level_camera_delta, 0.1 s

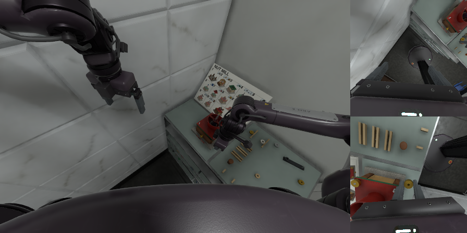R 221 601 239, 0 100 -1, -56 0 -83, 24. L -163 304 259, 0 100 0, 95 0 -30, 110. Base. Camera 744, 0 82 58, 100 0 0

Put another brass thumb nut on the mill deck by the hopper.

R469491551501455500476 L500500500500500500500 B500500500
